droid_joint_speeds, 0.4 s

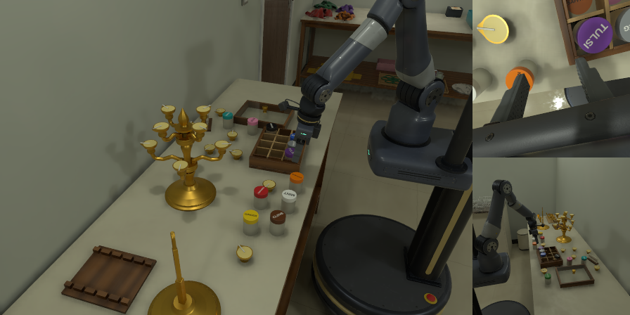R joints -39 34 99 -9 41 44, 408 256 112, 15 -1 -99, 2 -100 1, 58. Torso joints 507. Base. Camera 321 1194 729, 24 -79 -57, -96 -30 0

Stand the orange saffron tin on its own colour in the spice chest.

[-0.13, 0.29, -0.37, 0.30, 0.36, -1.00, 0.47, 0.000, 0.000, 0.000, 0.000]
